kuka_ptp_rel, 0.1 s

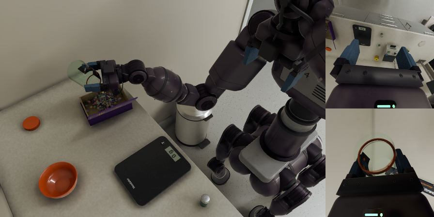R joints 38 12 33 105 0 -38 -19, 715 -502 191, 91 -41 7, 41 87 -28, 71. L joints 123 42 -56 100 121 -109 95, 459 -22 442, 0 0 -100, 0 100 0, 94. Torso joints 206. Camera 898 164 841, -38 -48 -79, -79 61 0

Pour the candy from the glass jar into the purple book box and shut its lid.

R: PTP_REL {A1 0.81, A2 1.65, A3 -1.44, A4 -0.23, A5 1.38, A6 -3.60, A7 -1.57}
R: GRIP(55.0)
L: PTP_REL {A1 -0.01, A2 0.07, A3 0.03, A4 0.07, A5 0.02, A6 0.00, A7 0.02}
